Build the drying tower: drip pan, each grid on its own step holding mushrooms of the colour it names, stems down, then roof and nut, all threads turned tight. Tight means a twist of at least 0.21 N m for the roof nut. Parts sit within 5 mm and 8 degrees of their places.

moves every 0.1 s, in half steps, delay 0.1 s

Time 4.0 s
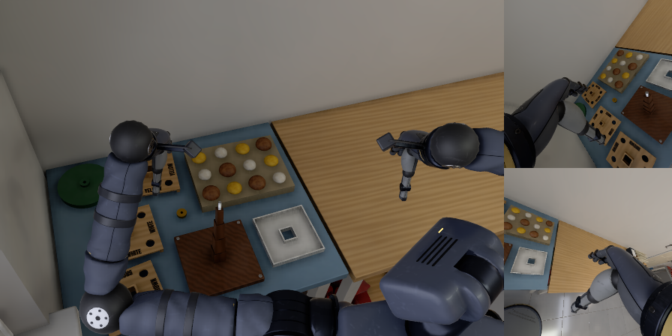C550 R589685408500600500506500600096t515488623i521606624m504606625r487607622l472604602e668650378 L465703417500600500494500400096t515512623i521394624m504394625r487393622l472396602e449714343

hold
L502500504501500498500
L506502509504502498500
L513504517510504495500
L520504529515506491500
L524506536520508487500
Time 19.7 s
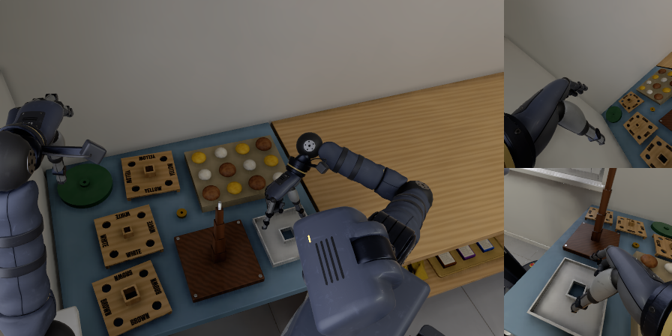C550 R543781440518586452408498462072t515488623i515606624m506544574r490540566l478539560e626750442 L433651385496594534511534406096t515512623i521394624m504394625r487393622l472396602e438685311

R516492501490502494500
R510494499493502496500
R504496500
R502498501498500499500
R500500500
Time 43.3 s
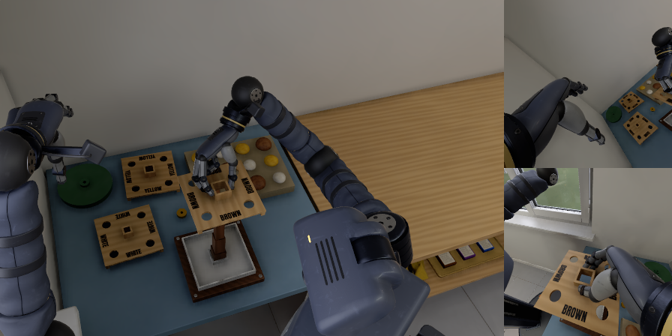C550 R497718418521580445407500464033t514522624i524570625m506571625r490543555l478542550e563738457 L433651385496594534511534406096t515512623i521394624m504394625r487393622l472396602e438685311

R498508499
R499516497502502501500
R499528497502504501500
R499542497
R499552497
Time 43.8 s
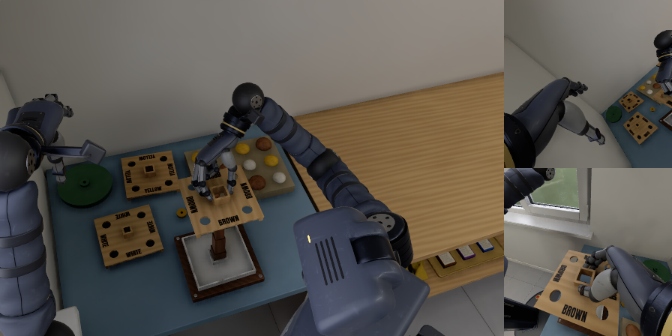C550 R497724417519581445406499466033t514522624i524570625m506571625r490543555l478542550e566742457 L433651385496594534511534406096t515512623i521394624m504394625r487393622l472396602e438685311

R500558500
R500560500
R500560500
R500558500
R502558501
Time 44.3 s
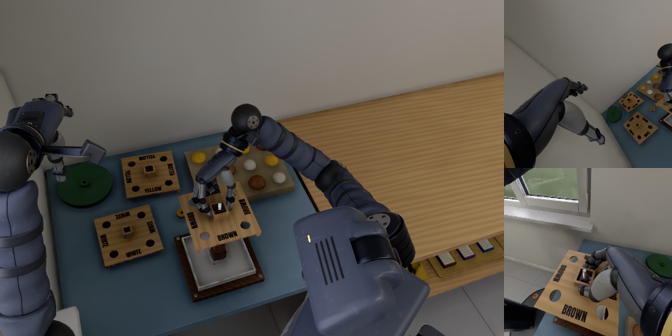C550 R497741417519581445406499466033t514522624i524570625m506571625r490543555l478542550e572751454 L433651385496594534511534406096t515512623i521394624m504394625r487393622l472396602e438685311

R500558500
R500560500
R500558500
R501548498
R501536498
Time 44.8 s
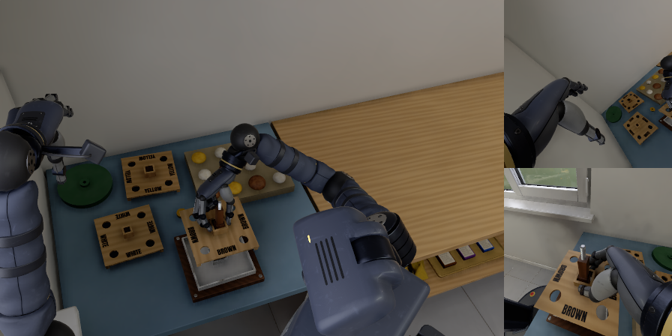C550 R497756417519581445406499466033t514522624i524570625m506571625r490543555l478542550e578758450 L433651385496594534511534406096t515512623i521394624m504394625r487393622l472396602e438685311

R500524500
R500514500
hold
R500500500
hold
Rt505528491i497482495m500488496
hold
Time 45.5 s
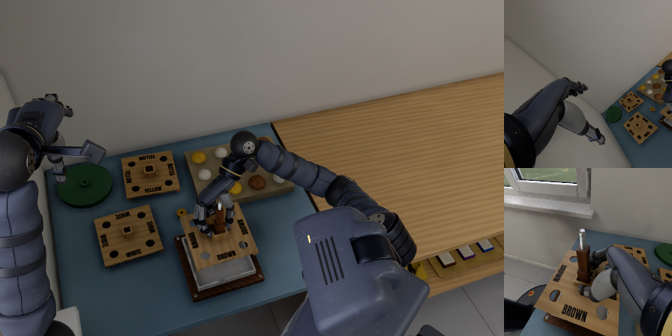C550 R497760417519581445406499466033t514522624i524570625m506571625r490543555l478542550e579759450 L433651385496594534511534406096t515512623i521394624m504394625r487393622l472396602e438685311

R502502501
R503506499498500499500
R503506499
R500506500
R500506500
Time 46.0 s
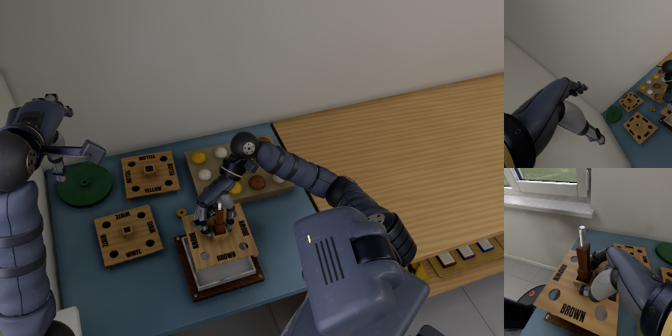C550 R497761417520581445406499466033t516522624i523570625m507570625r490543555l478542550e580759449 L433651385496594534511534406096t515512623i521394624m504394625r487393622l472396602e438685311

R500508500
hold
Rt502529491
hold
hold
